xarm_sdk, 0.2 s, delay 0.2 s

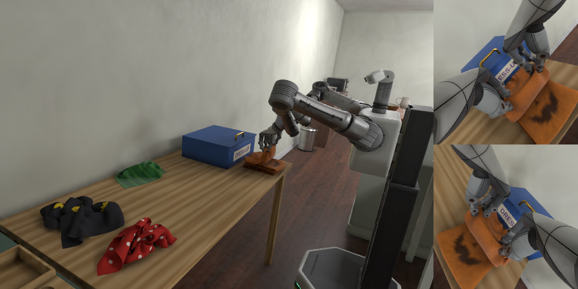R 563 -49 917, 0 0 -100, 91 42 0, 0, tips 17 42 135, 26 56 136, 8 58 135, -11 51 131. L 561 62 916, 0 0 -100, -95 32 0, 1, tips 17 -40 135, 26 -58 136, 4 -58 137, -11 -52 132. Base. Camera 67 1577 1426, 45 -84 -31, -87 -49 7
right.set_servo_cartesian([563.4, -48.8, 916.9, 180.0, 0.0, 115.0])
right.set_gripper_position(0)
right.move_thumb(17.0, 41.6, 134.8)
right.move_index(26.2, 56.4, 136.4)
right.move_middle(8.1, 57.9, 134.9)
right.move_ring(-11.4, 51.5, 131.2)
left.set_servo_cartesian([561.3, 62.0, 916.4, -179.9, 0.0, -108.8])
left.set_gripper_position(11)
left.move_thumb(16.8, -40.4, 134.7)
left.move_index(25.6, -58.2, 136.0)
left.move_middle(4.4, -57.8, 137.1)
left.move_ring(-11.5, -52.2, 131.7)
base.move(0.0, 0.0, 0.0)

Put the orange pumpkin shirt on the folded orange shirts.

right.set_servo_cartesian([544.9, -49.7, 893.0, 179.3, 0.5, 115.4])
right.move_thumb(22.9, 86.1, 109.9)
right.move_index(18.1, 28.9, 122.7)
right.move_middle(6.0, 45.8, 128.7)
right.move_ring(-11.3, 51.0, 131.0)
left.set_servo_cartesian([542.8, 62.3, 892.7, -179.0, 0.3, -109.0])
left.set_gripper_position(0)
left.move_thumb(22.8, -84.3, 109.8)
left.move_index(19.5, -32.7, 122.8)
left.move_middle(5.2, -40.9, 128.3)
left.move_ring(-11.4, -51.6, 131.8)
base.move(0.0, -0.2, 0.0)
